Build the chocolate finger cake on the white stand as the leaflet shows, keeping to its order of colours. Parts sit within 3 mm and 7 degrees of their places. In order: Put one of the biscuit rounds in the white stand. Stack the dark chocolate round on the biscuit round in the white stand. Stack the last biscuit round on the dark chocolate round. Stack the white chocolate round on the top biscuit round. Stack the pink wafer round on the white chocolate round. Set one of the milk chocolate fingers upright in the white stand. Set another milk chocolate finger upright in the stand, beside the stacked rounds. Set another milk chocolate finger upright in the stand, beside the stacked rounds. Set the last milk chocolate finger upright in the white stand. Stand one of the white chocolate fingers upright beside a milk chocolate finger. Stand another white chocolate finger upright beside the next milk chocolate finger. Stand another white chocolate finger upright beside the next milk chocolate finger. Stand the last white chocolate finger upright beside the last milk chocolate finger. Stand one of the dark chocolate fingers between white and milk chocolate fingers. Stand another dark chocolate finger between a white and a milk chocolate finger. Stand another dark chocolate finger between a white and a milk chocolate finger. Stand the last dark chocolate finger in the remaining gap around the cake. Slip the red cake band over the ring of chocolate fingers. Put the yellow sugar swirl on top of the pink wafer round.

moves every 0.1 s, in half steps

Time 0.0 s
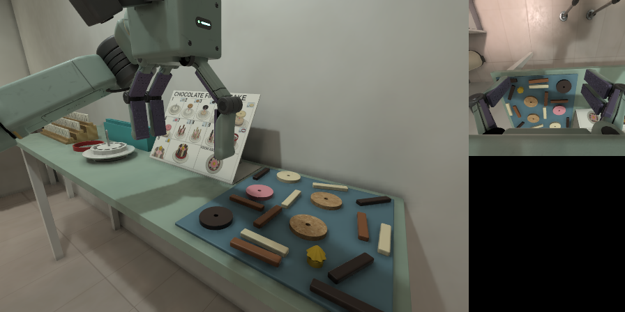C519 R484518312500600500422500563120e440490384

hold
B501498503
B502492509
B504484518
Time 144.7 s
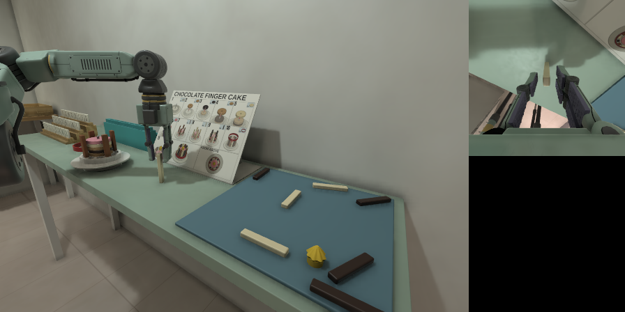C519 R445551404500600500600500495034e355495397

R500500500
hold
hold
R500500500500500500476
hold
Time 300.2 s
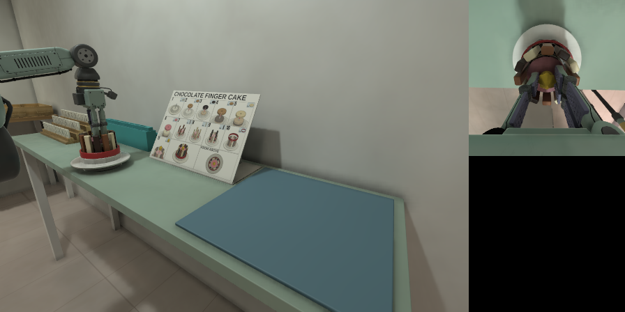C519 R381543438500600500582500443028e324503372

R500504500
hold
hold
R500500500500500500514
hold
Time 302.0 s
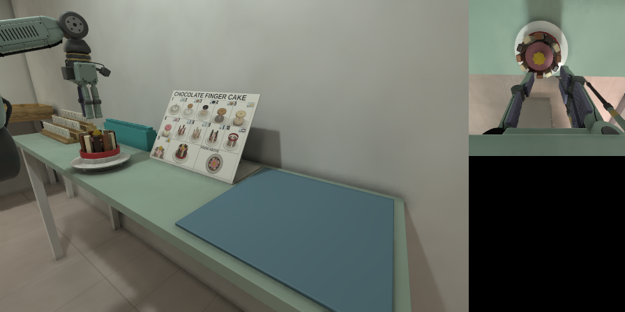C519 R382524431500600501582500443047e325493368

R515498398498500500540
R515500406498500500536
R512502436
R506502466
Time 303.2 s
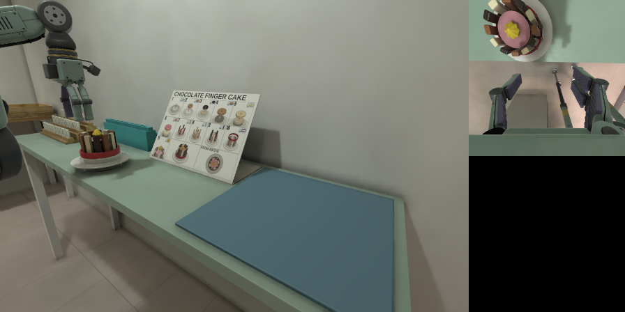C519 R385524411500600500582500443090e320493356

hold
hold
hold
hold
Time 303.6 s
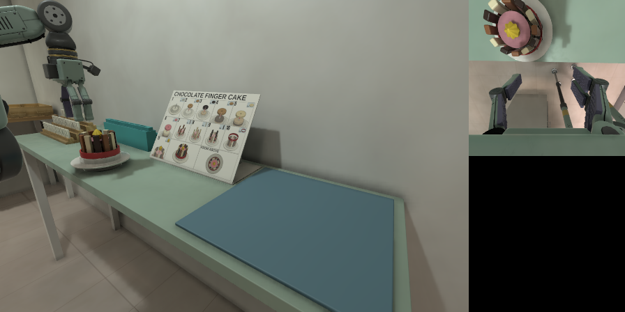C519 R385524411500600500582500443090e320493356

done
